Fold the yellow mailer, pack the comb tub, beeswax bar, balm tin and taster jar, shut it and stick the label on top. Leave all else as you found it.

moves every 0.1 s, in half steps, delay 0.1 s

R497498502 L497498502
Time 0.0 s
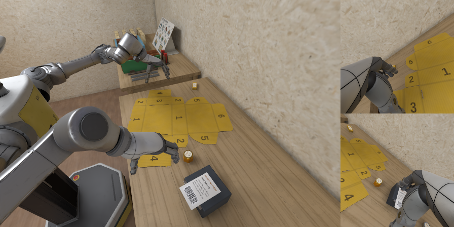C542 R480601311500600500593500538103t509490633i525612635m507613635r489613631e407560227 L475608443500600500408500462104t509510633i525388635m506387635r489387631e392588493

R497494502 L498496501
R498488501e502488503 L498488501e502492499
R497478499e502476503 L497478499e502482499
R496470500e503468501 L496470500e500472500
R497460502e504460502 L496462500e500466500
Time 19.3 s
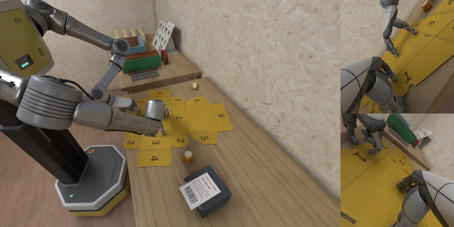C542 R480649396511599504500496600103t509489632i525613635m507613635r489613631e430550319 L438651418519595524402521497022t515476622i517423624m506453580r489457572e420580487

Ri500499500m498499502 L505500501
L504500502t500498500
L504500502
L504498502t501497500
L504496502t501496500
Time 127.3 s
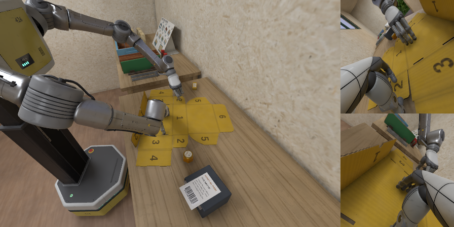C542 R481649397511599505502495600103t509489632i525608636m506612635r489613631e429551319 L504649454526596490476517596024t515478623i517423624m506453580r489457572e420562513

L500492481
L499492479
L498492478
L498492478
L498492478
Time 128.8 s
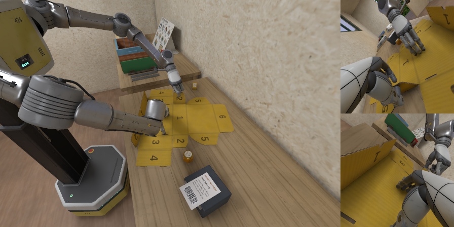C542 R481649397511599505501495600103t509489632i525608636m506613635r489613631e430550320 L503638447525596489477517596003t519457617i517423624m506453580r489457572e422553514

Lt498510504
Lt498511504
Lt498510503
Lt499509502
Rm500499501 Lt499506501
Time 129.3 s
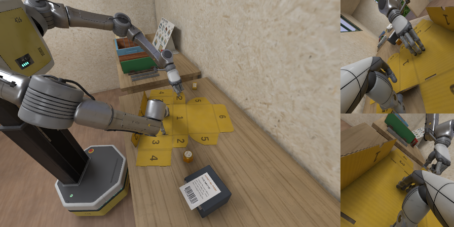C542 R481649397511599505501495600103t509489632i525608636m507613635r489613631e430550320 L503638447525596489477517596019t516473623i517423624m506453580r489457572e422553515

Lt500504500
hold
hold
hold
Lt500499499
Lt501498499
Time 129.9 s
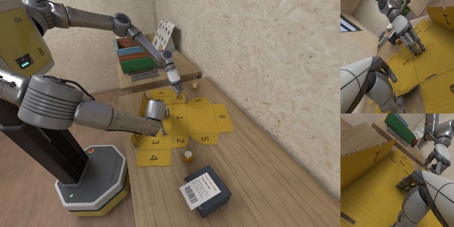C542 R481649397511599505501495600103t509489632i525608636m507613635r489613631e430550319 L503638447525596489477517596024t515479623i517423624m506453580r489457572e422554515

hold
Lt501498500
hold
Rm499499500 Lt500498500
hold
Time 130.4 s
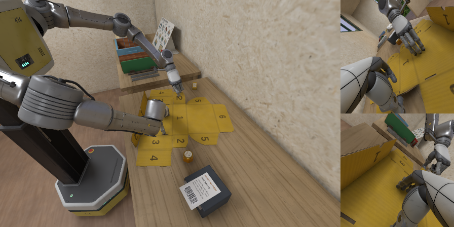C542 R481649397511599505501495600103t509489632i525608636m507613635r489613631e430550319 L503638447525596489477517596022t515476622i517423624m506453580r489457572e422554515

hold
hold
hold
Rm500499501
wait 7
Lt500501500
Lt500501500
Lt500500501
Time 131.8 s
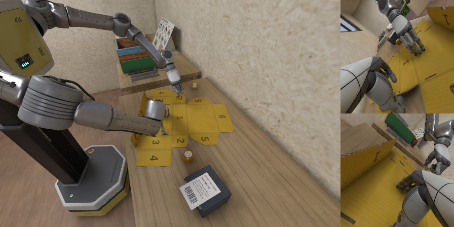C542 R481649397511599505501495600103t509489632i525608636m506613635r489613631e430550319 L503638447525596489477517596022t515477622i517423624m506453580r489457572e422553515

Lt500499500
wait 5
Rm501499500
hold
hold
hold
Lt500499499
hold
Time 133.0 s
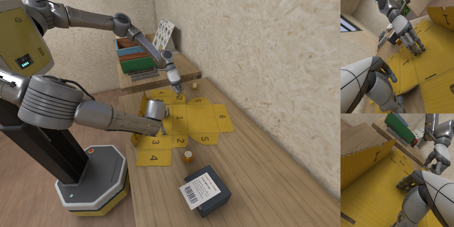C542 R481649397511599505502495600103t509489632i525608636m507613635r489613631e430550319 L503638447525596489477517596022t515476622i517423624m506453580r489457572e422554515

hold
L510508494496500498500
L520512486494500494500
L525510476
L527502467t500500501
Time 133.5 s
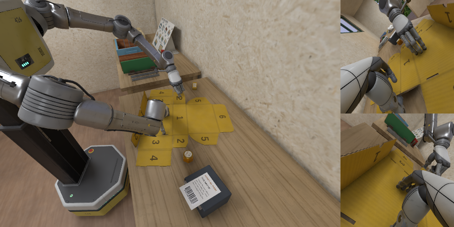C542 R481649397511599505502495600103t509489632i525608636m507613635r489613631e430550319 L505639446527595487477520595022t515476622i517423624m506453580r489457572e422557513

L525496457
L520494451503500501500
L512496446505500501500
L507504445
Rm500499501 L502512445503500501500
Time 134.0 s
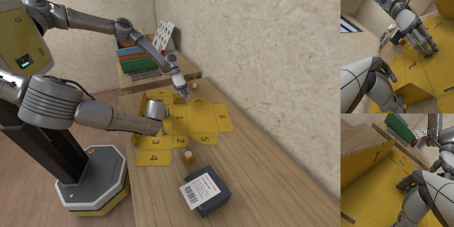C542 R481649397511599505502495600103t509489632i525608636m507613635r489613631e430550319 L511639434527595488477519596023t515477623i517423624m506453580r489457572e427557502

L500522449
L499530456
L500536465t501498499
L500534477
L500524488
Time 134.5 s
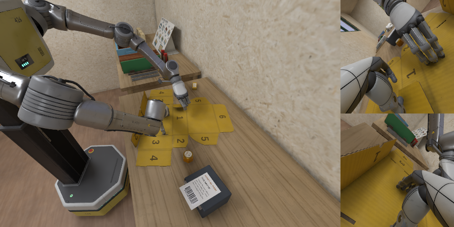C542 R481649397511599505502495600103t509489632i525608636m507613635r489613631e430550319 L511645421527596489477517596022t515477622i517423624m506453580r489457572e429562490

L500512496t500499500
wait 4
Rm500499500
Lt500501501
L501500502
L502484511
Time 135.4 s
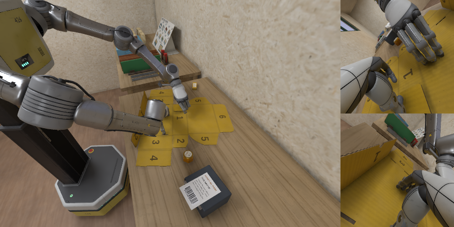C542 R481649397511599505502495600103t509489632i525608636m507613635r489613631e430550319 L511648420527596489477517596021t515475622i517423624m506453580r489457572e428565488

L503468524
R492536498 L503462540
L500466551500500500500
L501478560
L503490559t500498500i500502500
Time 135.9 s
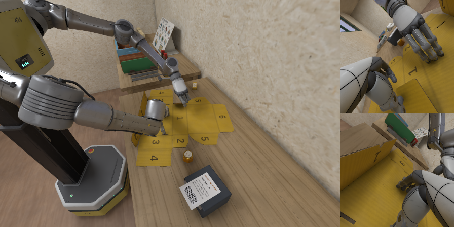C542 R481649397511599505502495600103t509489632i525608636m506613635r489613631e430550319 L511640427528596489477517596022t515476623i517423624m506453580r489457572e428558497

Rm500499501 L504502546t501494499i500505500
L503506528
L502506515t501495500i501505500
Lt501496500i501505500
L501504502503502501500t501496500i501505500
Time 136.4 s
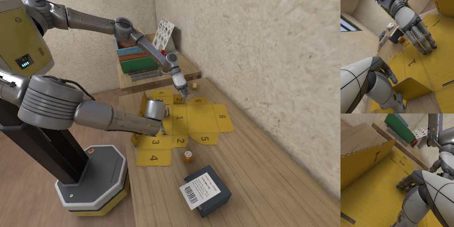C542 R481649397511599505502495600103t509489632i525608636m506613635r489613631e430550319 L511640438527596489477518596014t516470622i518427624m506454580r489457572e426557503

Lt501495500i500505500
L500502500503502501500t500499500i500505500
L498504501t500501500i500505500
L499504503501502502500i501505500
L499504503501502502500i501506500
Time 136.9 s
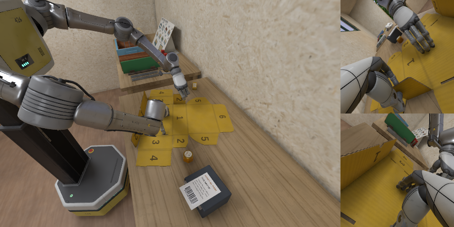C542 R481649397511599505501495600103t509489632i525608636m506613635r489613631e430550319 L511640439527596491478516596007t517467622i519435624m506453580r489457572e427557502

L501504502502502499500i500506500
L501504502502502499500i500506500
Rm500499500 Li500501499
Lt500493498i501506496m500500499r500500498
Lt502483495i503515491m500500497r500500497
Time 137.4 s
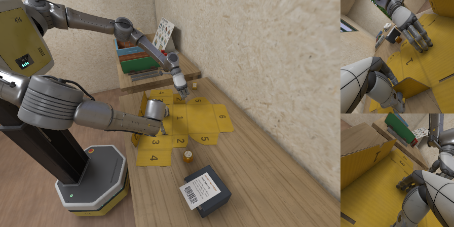C542 R481649397511599505501495600103t509489632i525608636m506613635r489613631e430550319 L511641439527596491480514597004t517468622i519442624m506453580r489457572e427557502

Lt503475490i505521486m500500496r500500497
Lt503475489i504517488r500500497
Lt503474489i504516489m500500497r500500497
Lt503474489m500500497r500500497
Lt503474489m500500497r500499497
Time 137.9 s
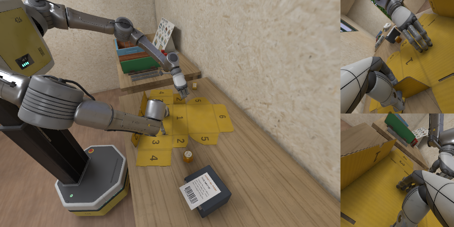C542 R481649397511599505501495600103t509489632i525608636m506613635r489613631e430550319 L511641439527596491480514597000t517464622i521450620m506452577r489456567e427557502

Lt503474488i504516488m500500497r500499497
Lt503474488m500500497r500499497
Lt503474488m500500497r500499497
Lt503474488m500500497
Lt503474488m500500497r500499498
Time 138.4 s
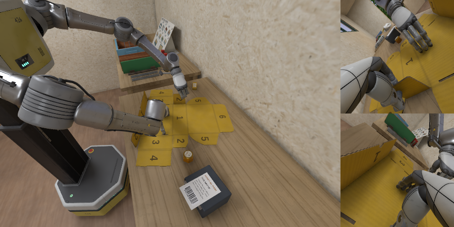C542 R481649397511599505501495600103t509489632i525608636m506613635r489613631e430550319 L511640439527596491480514597000t517464622i521450620m506451573r489455562e427557502

Rm500499501 Lt503474488m500500497r500499499
Lt503474488
Lt503474488m500500498
Lt503474488
Lt503474488
Lt503474488
Lt503474488
Lt503474488
Lt503474488
Lt503474488
Lt503474488
Lt503474488
Rm500499500 Lt503474488
Lt503474488
Lt503474488
Lt503474488
Lt503474488
Lt503474488
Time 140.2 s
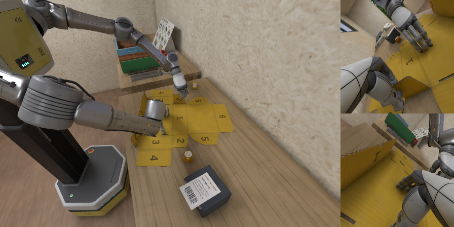C542 R481649397511599505501495600103t509489632i525608636m506613635r489613631e430550319 L511640439527596491480514597000t517464622i521450620m507451568r489454560e427557502

Lt503474488
Lt503474488
Lt503474488
Lt503474488
Lt503474488
Lt503474488
Lt503474488
Rm500499501 Lt503474488i504517487
Lt503474488
Lt503474488
Lt503475488
Lt503475488
Lt503475488
Lt503474488
Lt503474488
Lt503475488
Lt503475488
Lt503475488
Rm500499500 Lt503474488
Lt503474488
Lt503475488
Lt503475488
Lt503475488
Lt503474488
Lt503474488
Lt503475488
Lt503475488
Lt503475488
Lt503475488
Lt503475488
Lt503474488
Lt503474488
Lt503475488
Lt502475488
L498498497500500500500t503475488
L491488493501502497500t503475488
Rm501499501 L481480492502506492500t503474488
L469474495503508489500t503474488
L460474499500508488500t502474488
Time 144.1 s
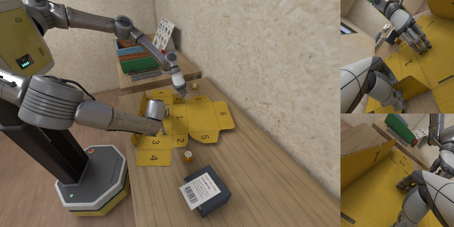C542 R481649397511599505501495600103t509489632i525608636m507613635r489613631e430550319 L509638438530595492483514598000t517464622i521450621m507451568r489454560e426555505

L452476498500508488500t502475487
L446482500502510487500t502475488i504518486
L442490500501510486500t502475488
L442498500499510487500t502476488
Ri501490502m500499500 L443506499498510489500t502476488i504518485
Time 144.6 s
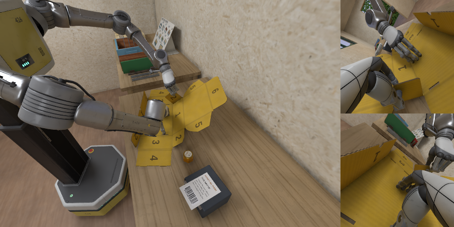C542 R481649397511599505502495600103t509489632i525608636m507613635r489613631e430550319 L497633439542590491493513599000t518462622i521449621m507451568r489454560e420551519

L450512498500508493500t502476488
L456516496t502476489
L462518495498502501500t502476489
Rm500499501 L466520494t502476489
L476520496t502476489i505519484
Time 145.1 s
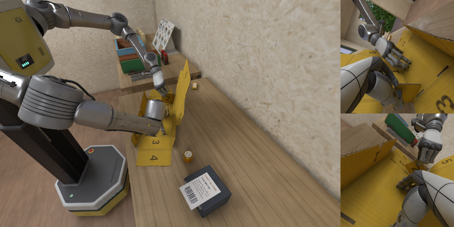C542 R481649397511599505501495600103t509489632i525608636m507613635r489613631e430550319 L485636439548587489498514599000t518462622i521449622m507451568r489454560e413556527

L488516496t502476489
L495516496t502476489
L498520497t502476489
L500520496t502476490
Lt502476490
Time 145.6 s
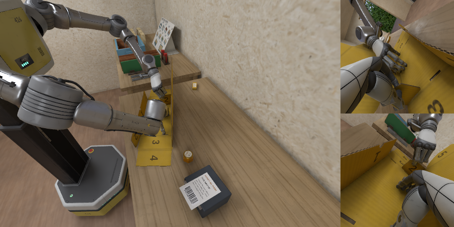C542 R481649397511599505501495600103t509489632i524608636m506613635r489613631e430551319 L483639439548587488498514599000t518463621i521449621m507451568r489454560e412558527

Rm500499500 L503514498t502476491
Lt502476491
Lt502477491
Lt502477491
Lt502477491
Lt502477491
Lt501477491
Rm501499500 Lt501477491
Lt501477491i505520484
Lt501477491
Lt501477491
Ri502490502 Lt501477491
Rm500500501 Lt501477491i505520483
Lt501477491
Lt501477491
Lt501477491
Lt501477491
Lt501477492
Lt501477492
Lt501477492
Lt501477492
Ri503490502 Lt501477492
Lt501477491
Lt501477491
Lt501477491
Lt501477492i505520483
Rm500501500 Lt501477492
Lt501477491i505520482
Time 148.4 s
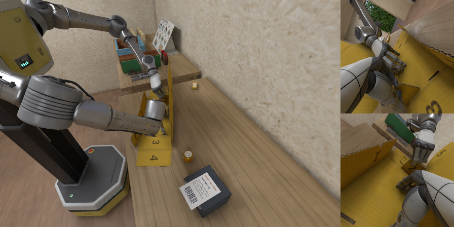C542 R481649397511599505501495600103t509489632i525608636m507613635r489613631e430551320 L482639439547587488498514599000t518463621i521449621m507451568r489454560e412558527

Lt501477491
Rm499501500 Lt501477491
Lt501477492
Lt501477492
Lt501477492
Lt500477492
Lt500477492
Lt500477492
Lt500477492
Rm500499500 Lt500477492
Lt500477492
Lt500477492i505521482
Lt500477492
Lt500477492
Rm501500500 Lt500477492
Lt500477492
Lt500477492
Lt500477492
Lt500477492
Lt500477492
Lt500477492
Lt500477492
Lt500477492i505521481
Rm500499500 Lt500477492
Rm500499501 Lt500477492
Lt500477492
Lt500477492
Rm499499500 Lt500477492
Lt500477492
Lt500477492
Lt500477492
Lt500477492
L503516498t500477492
R492534498 L503520498t500477492
R489510497 Lt500477492
R487478498 L503520498t503475489i504517488
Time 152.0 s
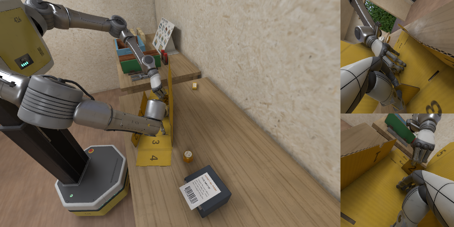C542 R481649397511599505501495600103t509489632i524608636m506613635r489613631e430551320 L482639439548587488498514599000t517463621i521449620m507451568r489454560e412558527

R488440500498500501500i502491502m501500500 Lt503475489
R490408499t500499501i499503500 Lt503474489
R487402494498502501500t499497500i498512498m500501500 L498514501500502500500t503474489
R485408486500504500500i498512497 Lt503475489
R482438462504514502500t500499500 L499516498t503475489
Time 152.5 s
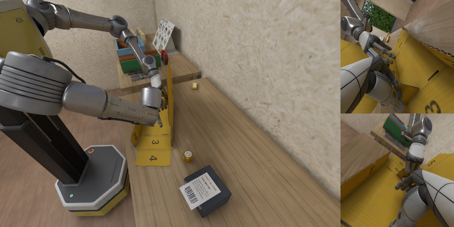C542 R478633396511599503502497600101t509491633i526605637m507612635r489613631e431534315 L483640439547587488498514599000t517464622i521449620m507451568r489454560e412558527

R479472438509524504500t500499500 Lt503475489
R476494421511530503500 Lt503475489
R473504411511532503500 Lt503475489
R473506411511530503500 Lt503475489
R471506413511530503500 Lt503475489
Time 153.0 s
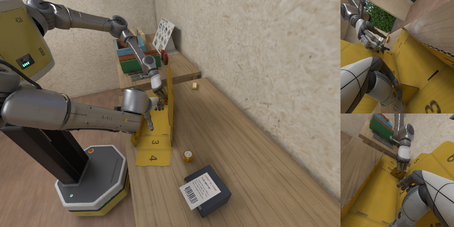C542 R472624380511599508524490597103t509490633i525612635m506613635r489613631e420528295 L483640439547587488499514599000t517464622i521449620m507451568r489454560e412558527

R472504414511530503500 Lt503475489
R474504413511530503500 Lt503475489
R474506413509532504500 Lt503475489
R473506416509530504500 Lt503475489
R483502448505518501500 Lt503475489
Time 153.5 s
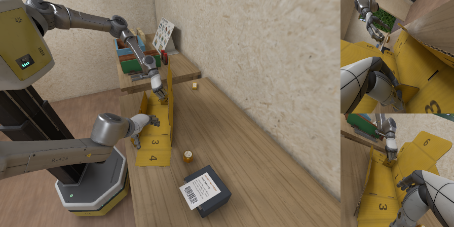C542 R465625356511598515551482584103t509490633i525612635m506613635r489613631e398534273 L483640439547587488499514599000t517464622i521449620m507451568r489454560e412558527

R494502483502506499500 Lt503475489
R501502502 Lt503475489
Lt503475489
Lt503475489
Lt503475489
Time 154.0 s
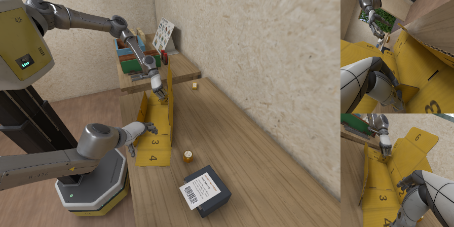C542 R463626349512598516558479579103t509490633i525612635m506613635r489613631e390537269 L483640439547587489499514599000t517464622i521449620m507451568r489454560e412558527

Lt503475489
R501502502 Lt503475489
R502502503 Lt503475489
Lt503475489
Lt503475489
Lt503475489
Rt500502501i500503499 Lt503475489
Rt503521505i501513494m500508499r500503499 Lt503475489
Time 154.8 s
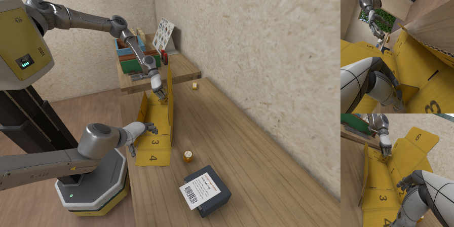C542 R463626350512598516558480579103t509490633i525613635m506613635r489613631e391537269 L483640439547587489499514599000t517464622i521449620m507451568r489454560e412558527

Rt510560502i502528484m500520496r498513496 Lt503475489
Rt516590483i503533477m499535488r496522491 Lt503475489
Rt518588464i503527477m499540478r494530483 Lt503475489
Rt512555467m499523486r495528480 Lt503475489
Ri501506493m499511490 Lt503475489
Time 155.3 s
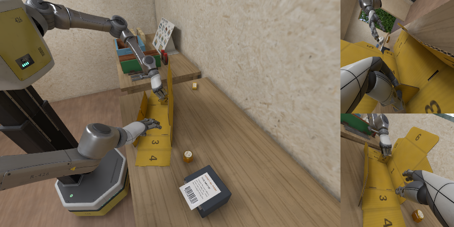C542 R463626350512598516558480579047t527591614i528651609m505657618r483643617e391537269 L483640439547587489499514599000t517464622i521449620m507451568r489454560e412558527

Rt501503497i500501499m499505496r499502498 Lt503475489
Rt499498501i501493508m500482513r500492508 Lt503475489
Rt499492502i502485515m500420520r503447523 Lt503475489
Rt498489499i502472521m501387480r506400497 Lt503475489
Rt498487498i502478515m501415440r507405451 Lt503475489
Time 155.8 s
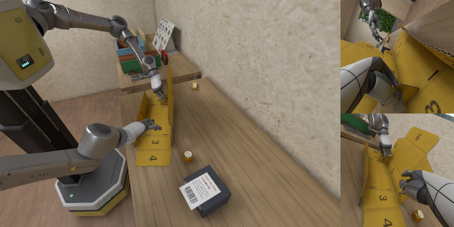C542 R463626350512598516558480579000t529596604i531637621m505576629r484590630e391537269 L483640439547587489499514599000t517464622i521449620m507451568r489454560e412558527

Rt498490500i501487507m501466445r505451436 Lt503475489
Rt499495500i500491504r501490462 Lt503475489
Rt500498500m500500494r500500489 Lt503475489
Rt500499499m500500497r500501494 Lt503475489
R502504496500506500500t500498501 Lt503475489
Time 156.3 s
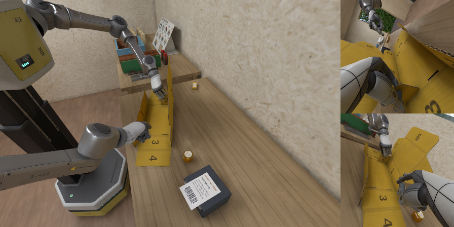C542 R463626350512598516558480579000t527587603i531619631m506543576r489540567e391537269 L483640439547587489499514599000t517464622i521449620m507451568r489454560e412558527

R511514487500520500500t500499500m500500497r500500497 L500518500t503475489
R517524478500530500500 L500520500t503475489
R521526476500534500500 Lt503475489
R524526478500534500500m501500497 Lt503475489
R527528484500534500500 Lt503475489
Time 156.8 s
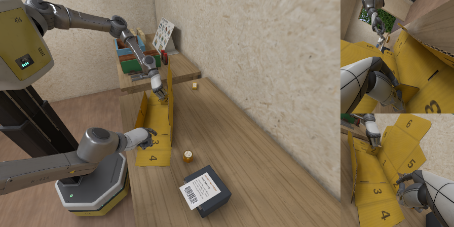C542 R467631345515598514574480564000t527586602i531619631m505543574r489540563e388542268 L483640439548587489499514599000t517464621i521449620m507451568r489454560e412558527

R537532492499534498500e514536515 Lt503475489
R556536504499532498500e532544530 Lt503475489
R557534522499526498500m500500497e543544540 Lt503475489
R539528546499518498500 Lt503475489
R521518550499512498500 Lt503475489
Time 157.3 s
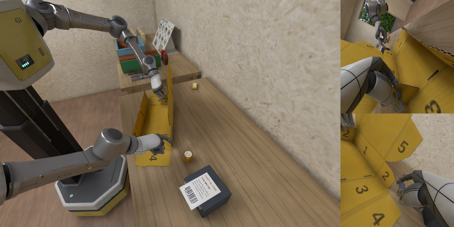C542 R479640346518598509589479541000t527586602i531619631m506544572r489540563e394552274 L483640439547587489499514599000t517464621i521449620m507451568r489454560e412558527

R508508528 Lt503475489
Rm500500498 Lt503475489
L499518498t503475490
Rm500500498 Lt503475490
R489500504 Lt503475489
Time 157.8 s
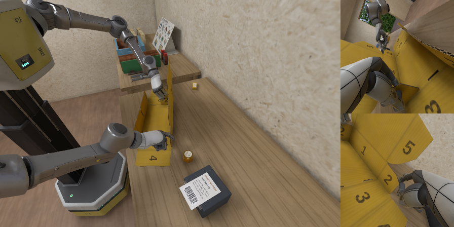C542 R481641351519598508590479538000t527586602i531619631m505544571r489540563e398556278 L483640439548587489498514599000t517464621i521449620m507451568r489454560e412558527

R462500511 Lt503475489
R444500520 Lt503475489
R444502531 Lt503475490
R456502543e506506506 Lt503475490
R467500550e516510516 Lt503475489
